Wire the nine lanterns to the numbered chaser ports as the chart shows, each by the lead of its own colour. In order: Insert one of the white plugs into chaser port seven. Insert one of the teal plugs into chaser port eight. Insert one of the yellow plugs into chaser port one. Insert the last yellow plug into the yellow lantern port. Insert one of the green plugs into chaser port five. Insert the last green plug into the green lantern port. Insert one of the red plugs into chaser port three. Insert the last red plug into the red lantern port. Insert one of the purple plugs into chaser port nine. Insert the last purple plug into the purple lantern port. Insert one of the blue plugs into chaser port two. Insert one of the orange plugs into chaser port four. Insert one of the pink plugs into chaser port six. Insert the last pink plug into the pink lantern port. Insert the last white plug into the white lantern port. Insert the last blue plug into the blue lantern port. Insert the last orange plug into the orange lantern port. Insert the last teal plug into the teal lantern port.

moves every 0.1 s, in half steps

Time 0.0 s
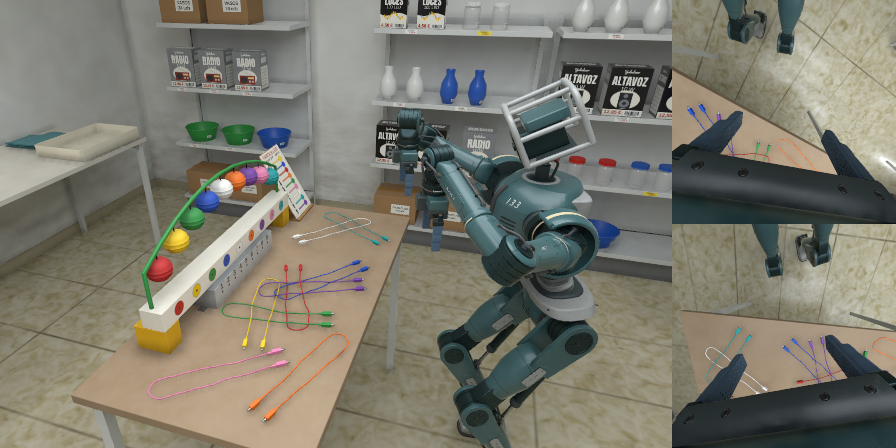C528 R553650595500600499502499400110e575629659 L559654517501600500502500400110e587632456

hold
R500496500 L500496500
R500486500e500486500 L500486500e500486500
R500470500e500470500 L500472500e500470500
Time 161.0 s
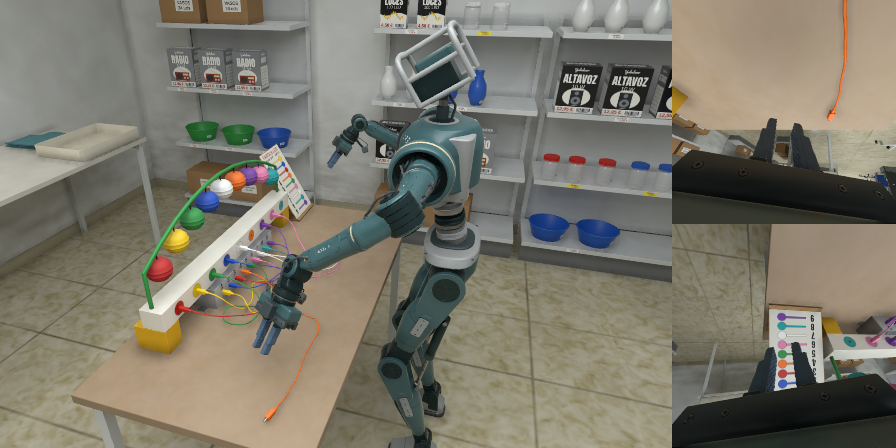C528 R490676718443582496507500400022e588666720 L453705465460582459572501430022e532614473

L534524384500466500500
L535526388499470498500
L527518407500478500500
L522516426500486500500
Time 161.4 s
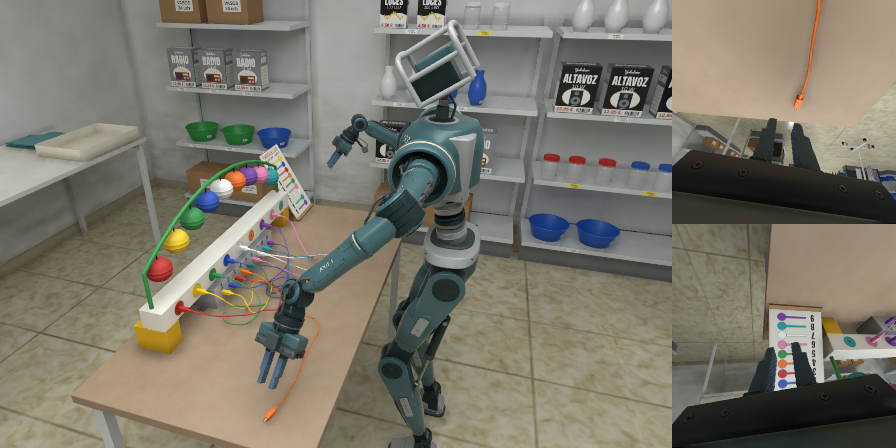C528 R490677717443582496507500400022e588666720 L460709443468582452584500446022e532614473

L514512453500492500500
L508506472
hold
hold
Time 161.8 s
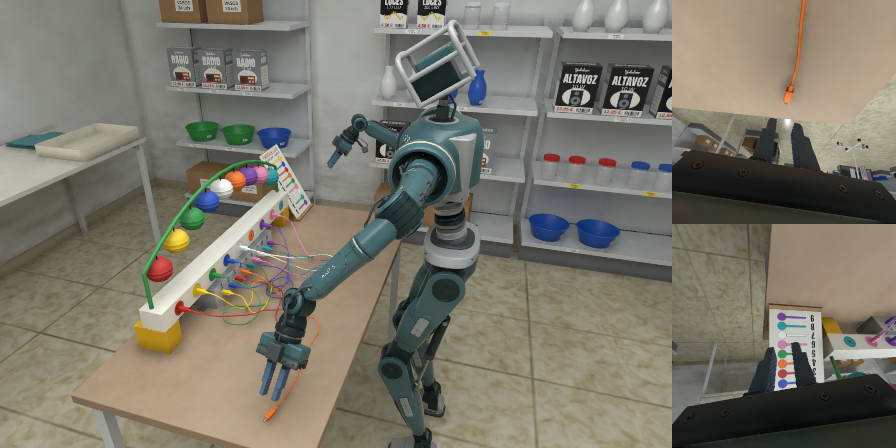C528 R490677718443582496507500400022e588666720 L461710438470582451585500448022e532614473

hold
hold
hold
L497500499
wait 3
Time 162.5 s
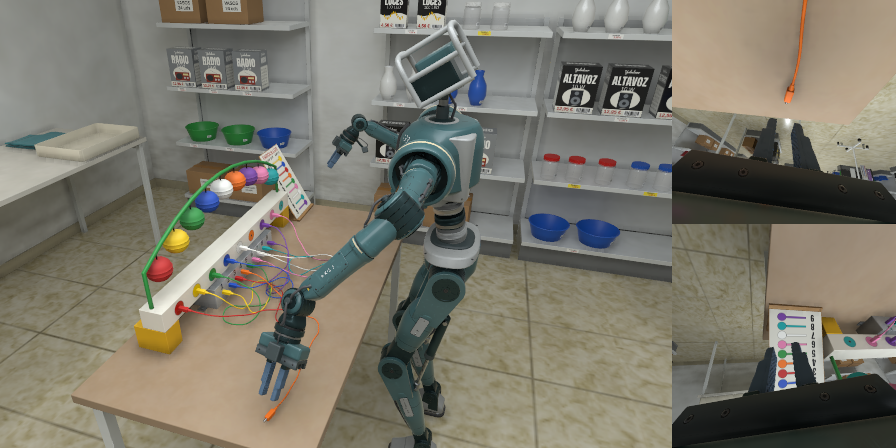C528 R490677718443582496507500400022e588666720 L461710438470582451585500448022e532614473

L501520502
L501542502500498500500
L502558499
L502560499
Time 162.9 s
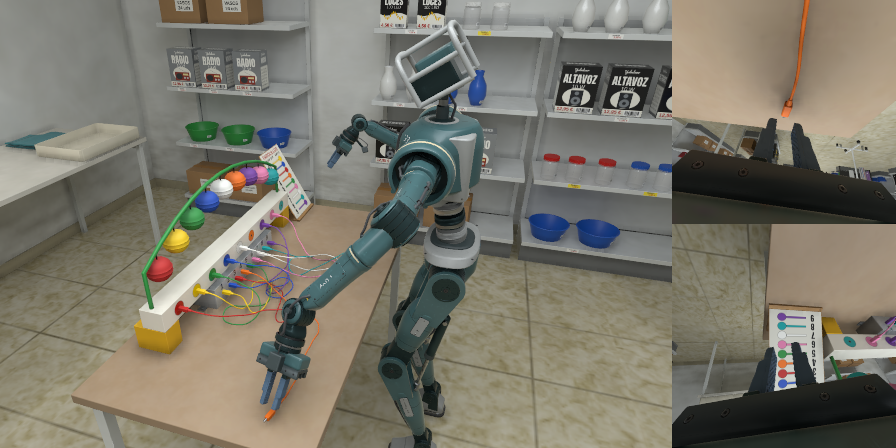C528 R490677718443582496507500400022e588666720 L461719438470582451586500448022e530620473

L502546499
L500526500500500500478
L500510500
hold
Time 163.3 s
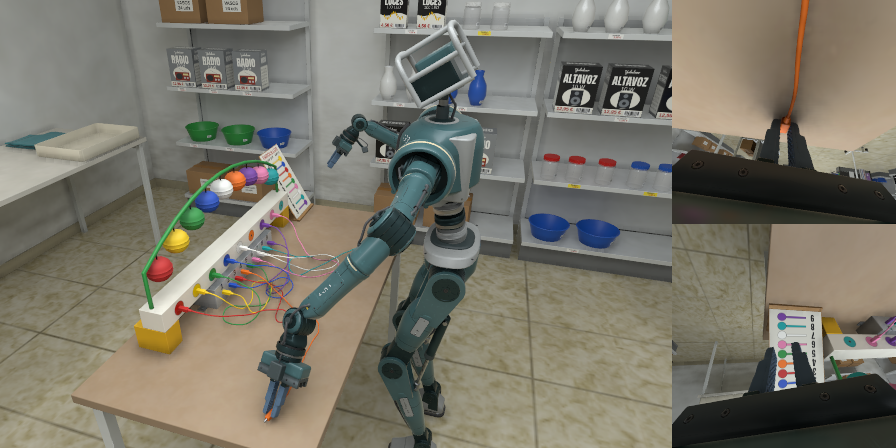C528 R490677718443582496507500400022e588666720 L461724438470582451586500448011e528625474

hold
L500498500
L499486504
L499470509
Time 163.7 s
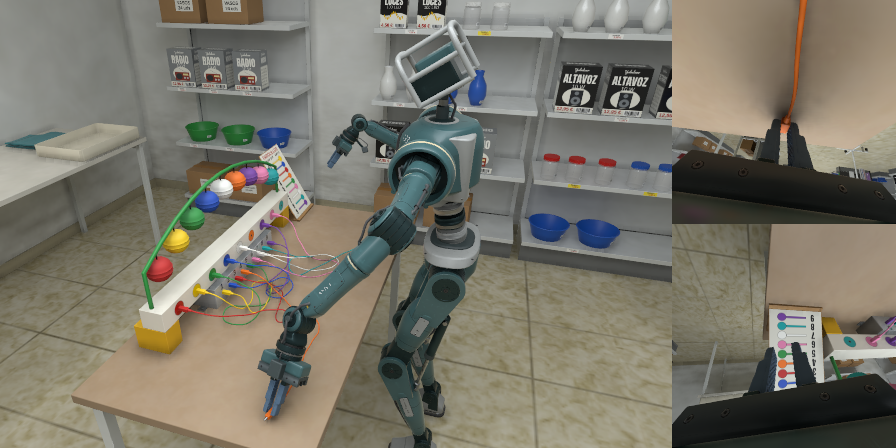C528 R490677717443582496507500400022e588666720 L461723438470582451586500448011e529624474

L497450522500504500500
L494436540500508500500
L492438568500514500500
L492450591500518500500
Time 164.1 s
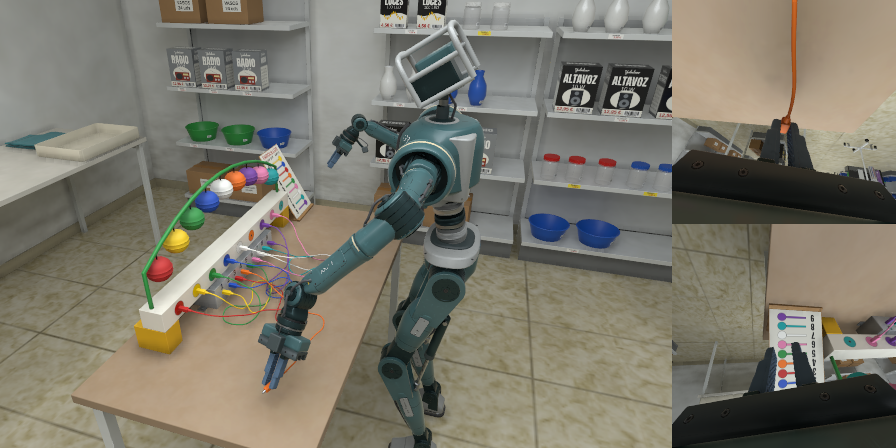C528 R490677718443582496507500400022e588666720 L460712447467582453582500443011e532614473

L489464609500522500500
L486472620500526500500
L489478621500530500500
L487478624500532500500
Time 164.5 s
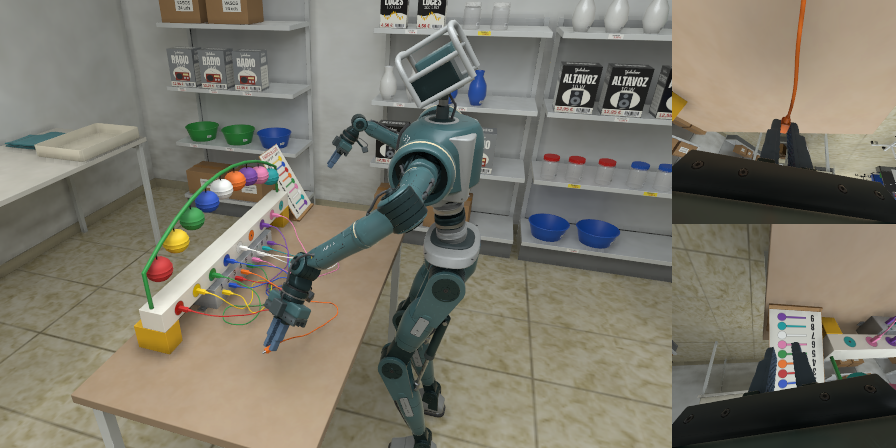C528 R490677718443582496507500400022e588666720 L458705474458582461568500427011e533611473

L487478624500532500500
L488478626500532500500
L489478623500532500500
L488478626500534500500
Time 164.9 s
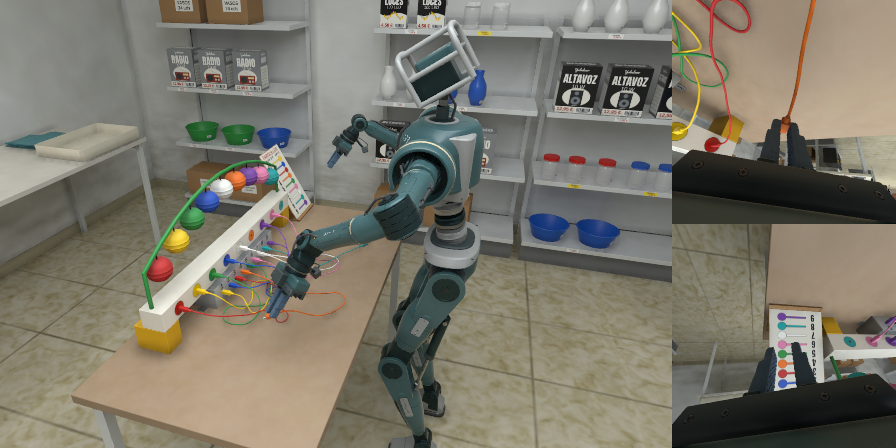C528 R490677718443582496507500400022e588666720 L455700501450582471550500413011e531615473

L488478626500536500500
L488478626500536500500
L490480625500536500500
L490480625500534500500
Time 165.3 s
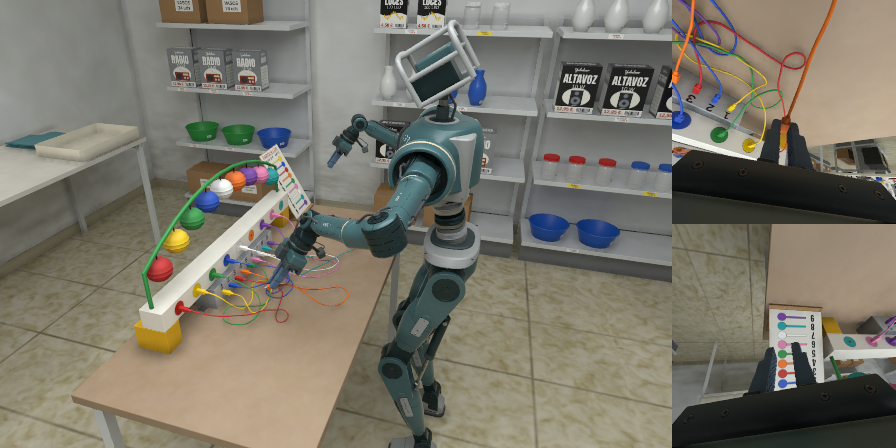C528 R490677718443582496507500400022e588666720 L453695527444582485525500403011e525627475

L489480623500534500500
L490478625500534500500
L491480627500534500500e443568552
L491486627502532499500
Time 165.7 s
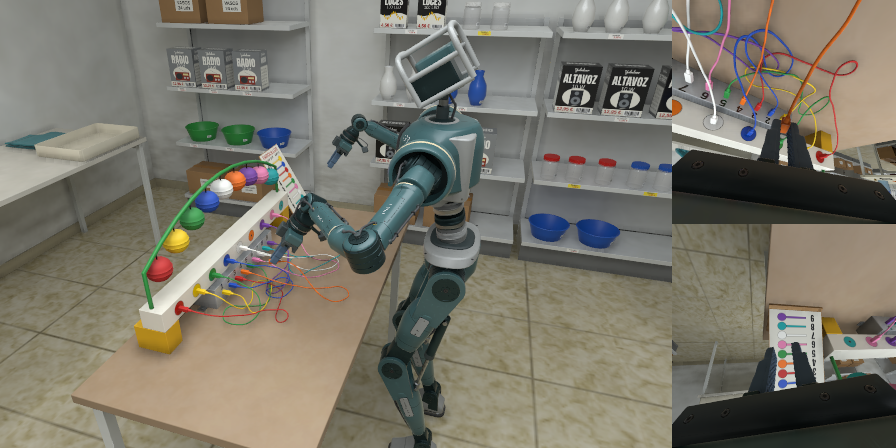C528 R490677717443582496507500400022e588666720 L451691554442582499501500400011e515643484

L489492628502530499500
L489496628500530500500
L490498625500528500500
L489500623500524500500
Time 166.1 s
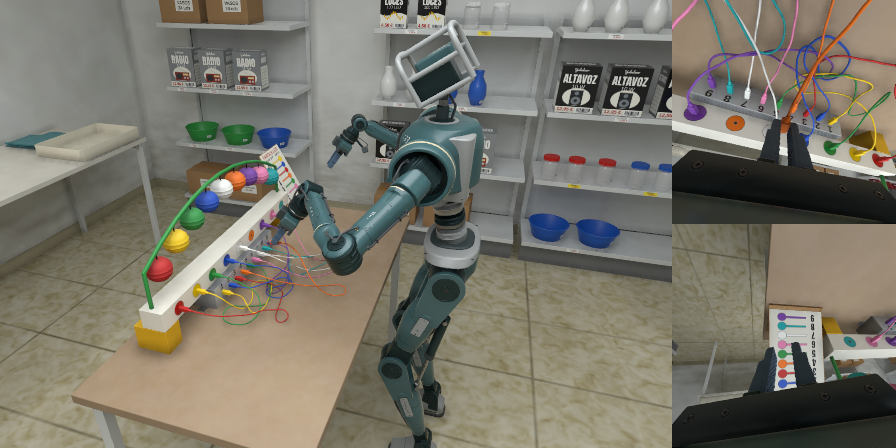C528 R490677718443582496507500400022e588666720 L449690580444582511480500402011e502655501

L482506615500520500500
L472512603500516500500e460518584
L462522577500512500500
L453530551
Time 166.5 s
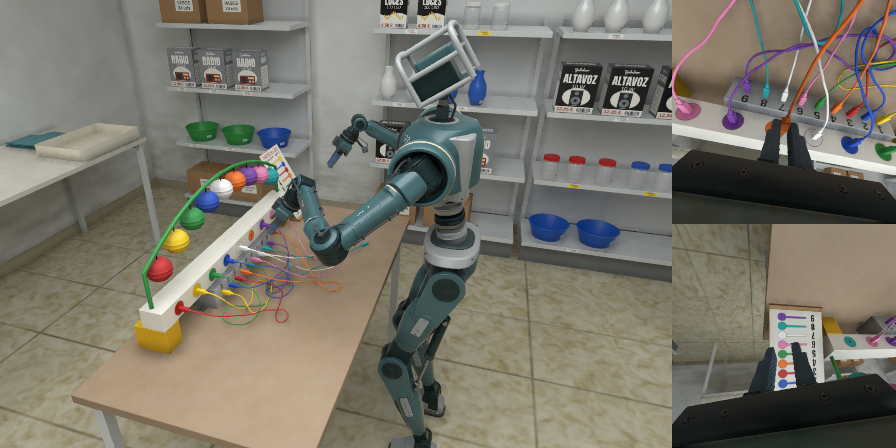C528 R490677718443582496507500400022e588666720 L442694600446582517470499405011e494660519

L452530528503502501500
L459526515
L472518505
L486510502
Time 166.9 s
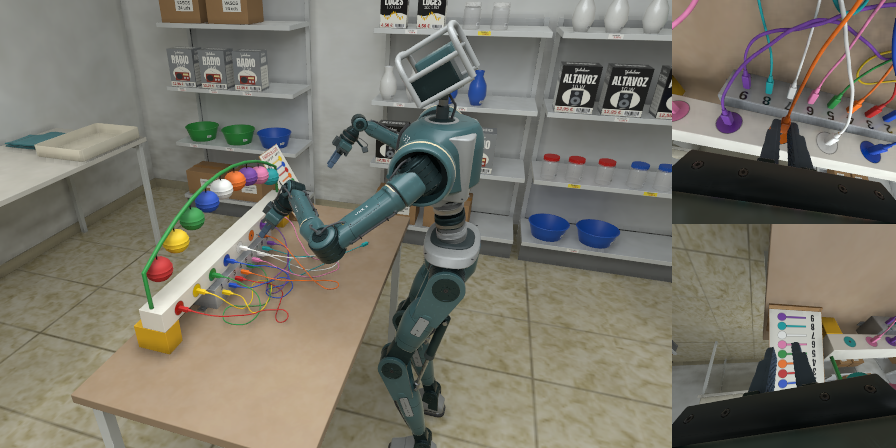C528 R490677718443582496507500400022e588666720 L435699603445582518469500405011e492662525

L494504500
hold
hold
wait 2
L491506505
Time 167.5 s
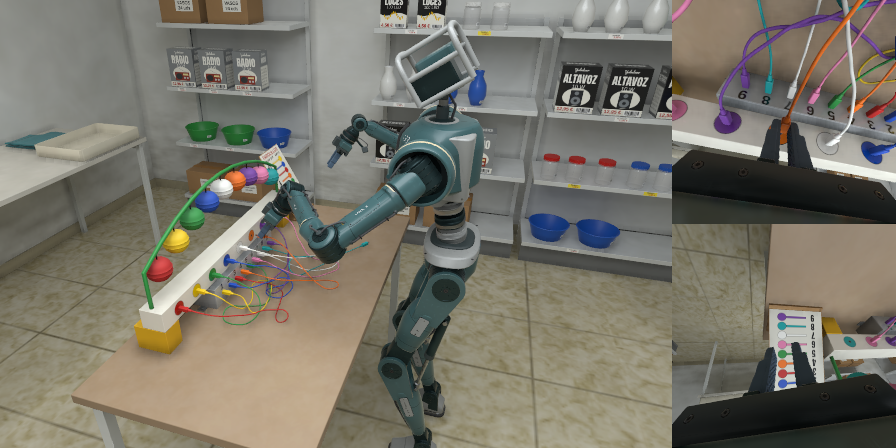C528 R490677718443582496507500400022e588666720 L434699603445582518469500405011e492662525

L482510508
L480508509
L481502506
L483500506
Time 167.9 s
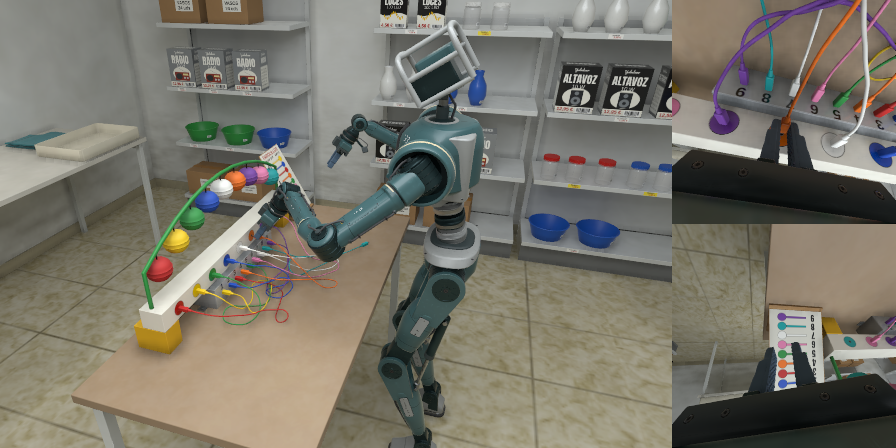C528 R490677718443582496507500400022e588666720 L430700605445582518470500405011e492662528

L483500506
L479500507
L475500508
L479500507
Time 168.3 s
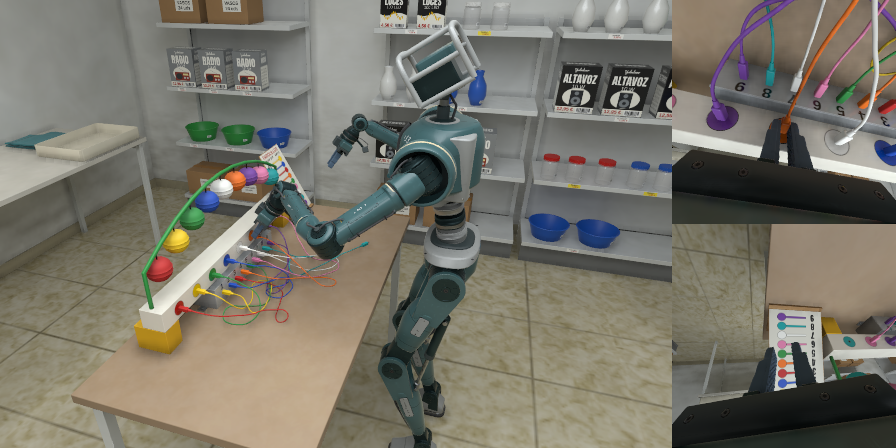C528 R490677717443582496507500400022e588666719 L428700605446583517470500405011e491661530

hold
L490500503
L498500501
L500500500
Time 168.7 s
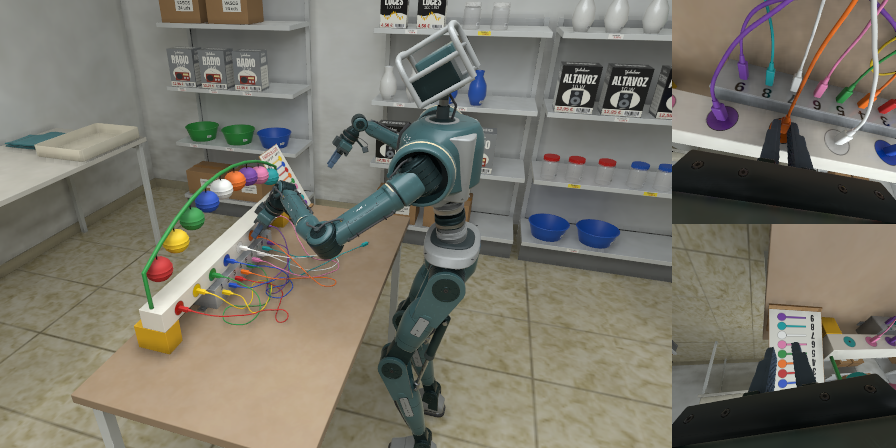C528 R490677717443582496507500400022e588666720 L428700605446582517469500405011e491661529

hold
hold
L500500500500500500514
L500500500500500500511
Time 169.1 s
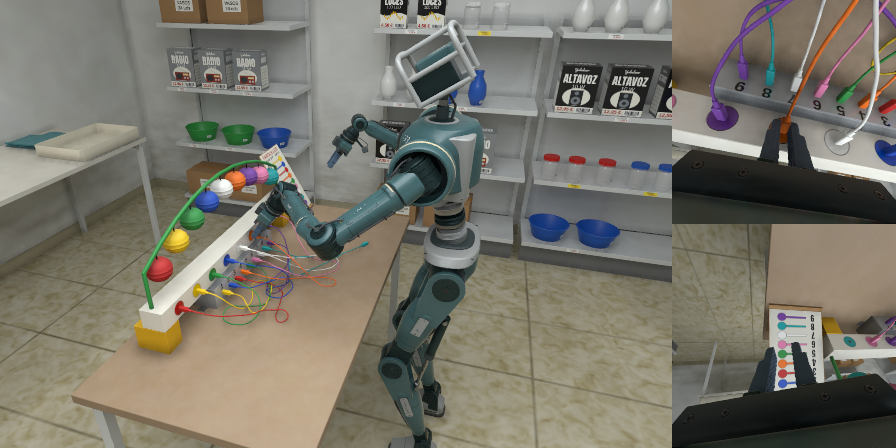C528 R490677718443582496507500400022e588666720 L428700605445582518469500405012e491662529

hold
hold
L502498499
L510488497
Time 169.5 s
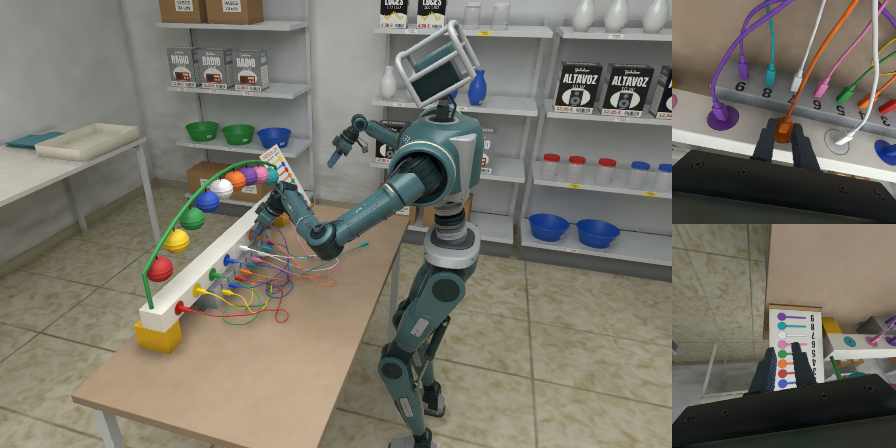C528 R490677718443582496507500400022e588666720 L428700605445582518469500405022e491662529

L521476493
L539458492500504500500e500486473
L559448494500512500500e501482464
L578456502500526500500e506486460
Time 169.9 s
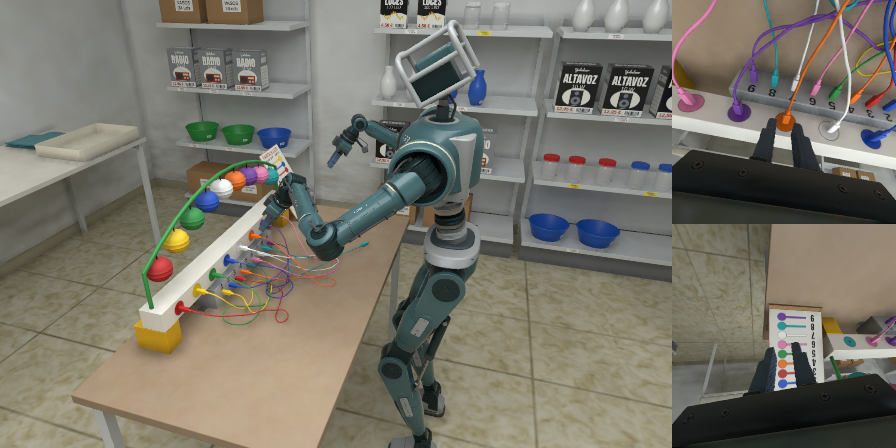C528 R490677718443582496507500400022e588666720 L438691604446582521464500407022e491659524

L590474513500540500500e512492458
L598498525500554500500
L600516535500562500500
L596526538500566500500
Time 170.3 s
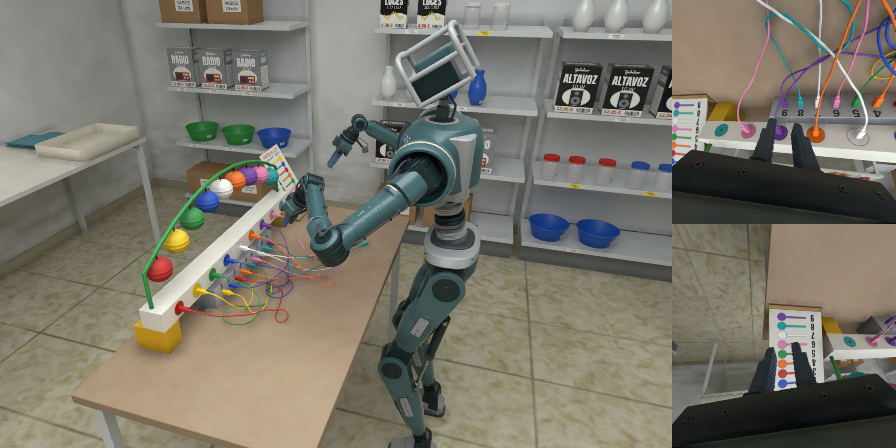C528 R490677717443582496507500400022e588666720 L458691610458582540431500428022e494659516

L595528539497570499500
L594528537497572499500
L591526536500572500500
L591526536502572499500
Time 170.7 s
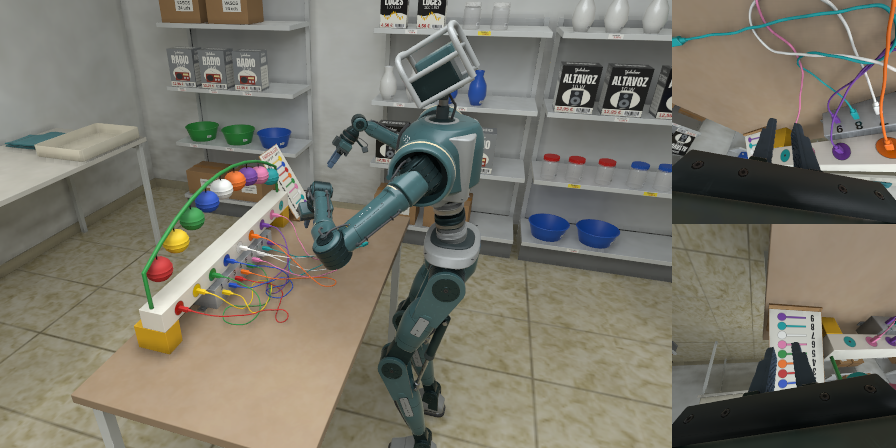C528 R490677718443582496507500400022e588666720 L478697617483582555404500472022e496659513

L589526534500572500500
L591528534500572500500
L592526531499570498500
L595526533499568498500
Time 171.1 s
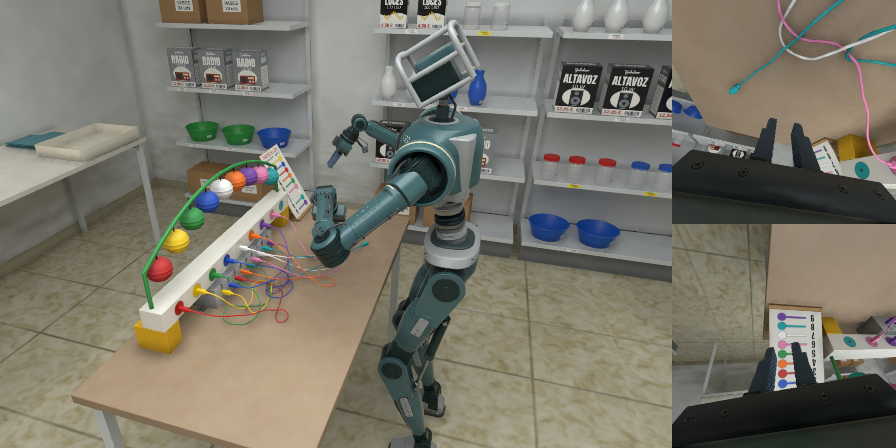C528 R490677718443582496507500400022e588666720 L498702624513582556403500523022e494660518

L595526533500566500500
L597528534500564500500e486512561
L592528531500556500500
L581524529500542500500
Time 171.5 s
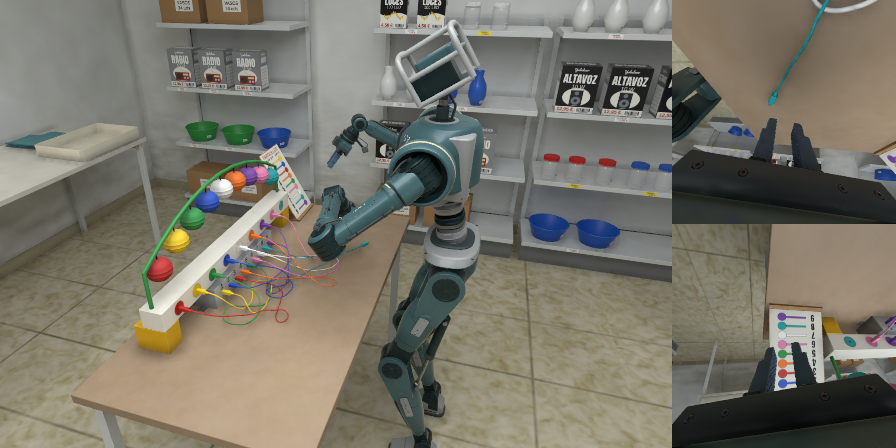C528 R490677718443582496507500400022e588665720 L517708631536582545421500562022e492663530

L564518523500528500500
L542512514500516500500
L523508507
L508502504
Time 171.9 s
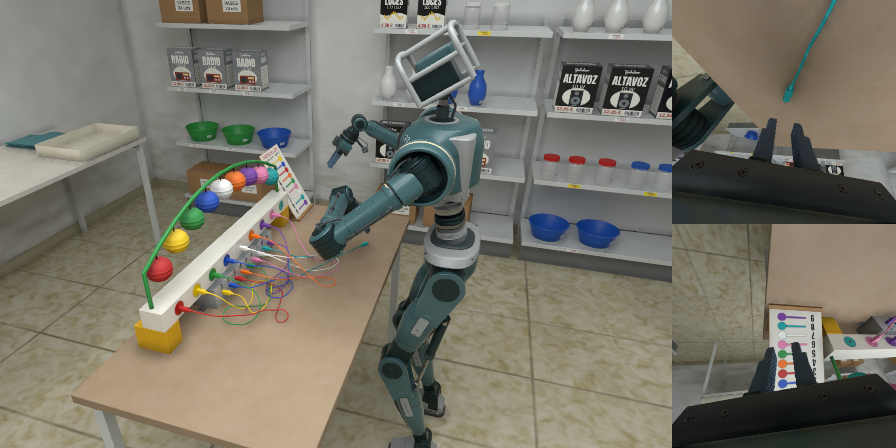C528 R490677718443582496507500400022e588666720 L525710634540582542428500569022e492666537

L503500501
hold
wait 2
L500522500500504500500
L500544500500508500500
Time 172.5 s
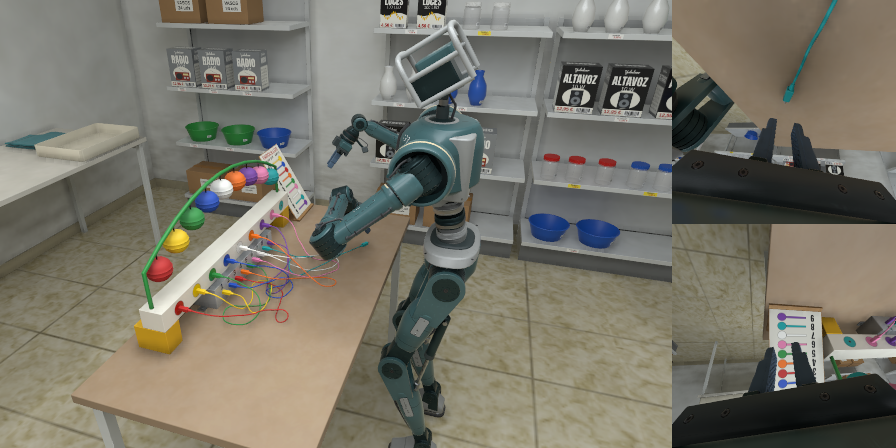C528 R490677718443582496507500400022e588666720 L525710634540582542428500569022e493667537

L500558500498510501500
L499556498501508502500
L500544500
L499528498500500500478
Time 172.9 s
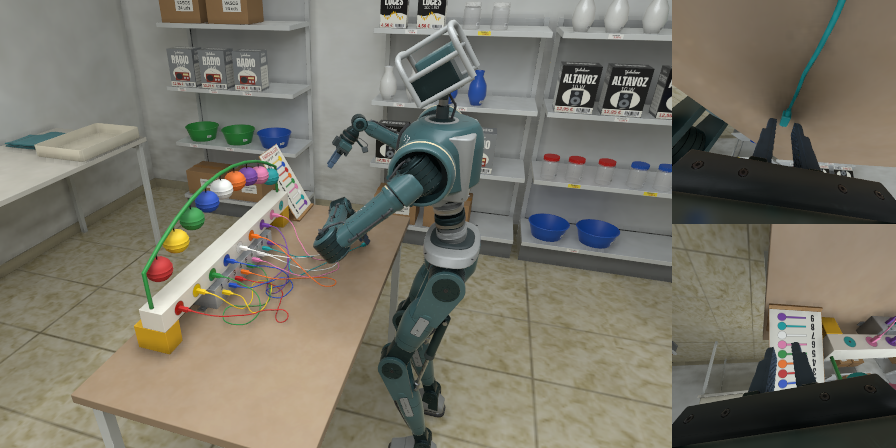C528 R490677718443582496507500400022e588666720 L526723633542582539432500574022e495670538

hold
L500502500
hold
L500498500
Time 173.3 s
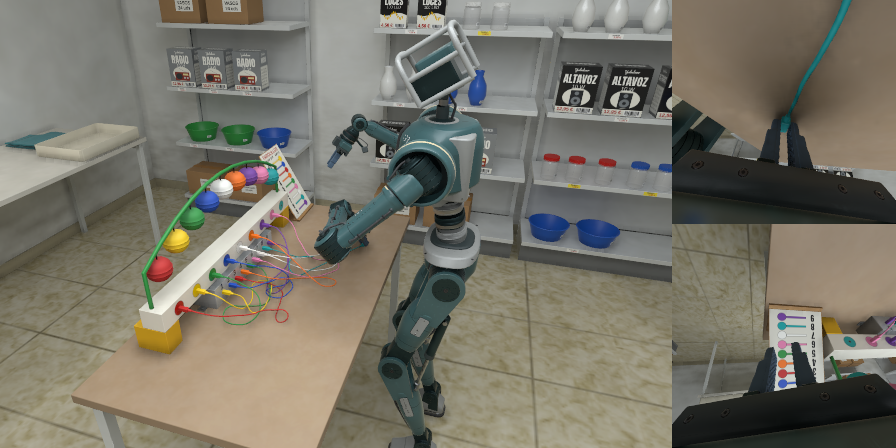C528 R490677718443582496507500400022e588666720 L525724634542582539432500573011e496671538

L496486501
L491470505500496500500
L480448511500484500500
L469434516500468500500
